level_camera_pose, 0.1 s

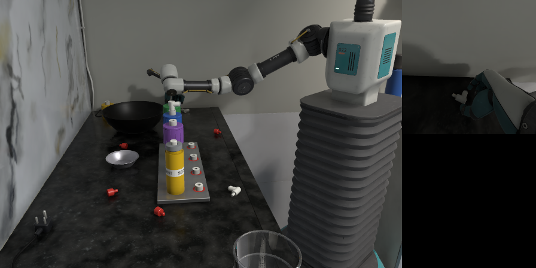R -149 478 1519, -22 97 10, 40 0 91, 26, tips 15 19 124, 15 75 125, 6 44 74, -10 40 66, -21 39 59. Base. Camera 503, 0 37 93, 100 0 0
R463619630478597510540500591026t500500500i500500500m500500500r500500500l500500500 B500500500

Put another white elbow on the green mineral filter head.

R462622630478597510540500592021t500503500i500496500m500500501r500500501l500500501
